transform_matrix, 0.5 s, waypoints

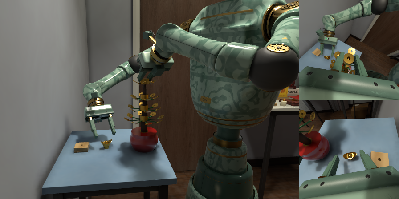R 524 -148 57, -2 76 -65, 100 2 -1, 62. L 389 -70 281, 1 -77 -64, -100 -1 -2, 29. Base. Camera 744 632 383, -46 -86 -23, -88 47 2
right matrix: -0.009 1.000 -0.023 0.524 0.651 0.024 0.759 -0.148 0.759 -0.008 -0.651 0.057; gripper: 0.062
left matrix: -0.008 -1.000 0.015 0.389 -0.644 -0.007 -0.765 -0.070 0.765 -0.015 -0.644 0.281; gripper: 0.029
base: 0.000 0.000 0.000

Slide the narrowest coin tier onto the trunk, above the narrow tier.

left matrix: -0.007 -1.000 0.015 0.388 -0.644 -0.007 -0.765 -0.069 0.765 -0.015 -0.644 0.265; gripper: 0.026
